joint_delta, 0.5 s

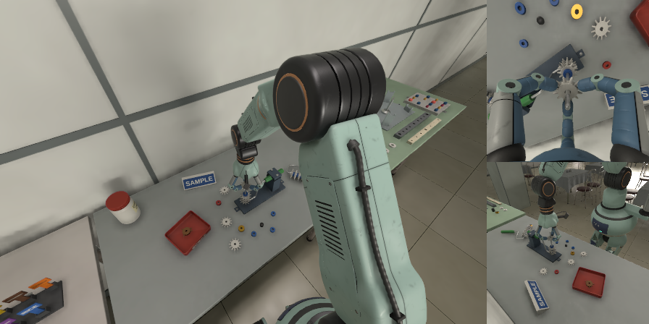R joints -2 29 105 0 39 -39, 476 15 134, -1 0 -100, 75 66 0, 34, tips 0 -26 132, 22 12 132, -22 12 132. Torso joints 291. Base. Camera 46 182 755, 65 -24 -73, -35 -94 0

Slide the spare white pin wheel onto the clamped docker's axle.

R500552504500443500485t500504498i494497497m507496497 B500500500
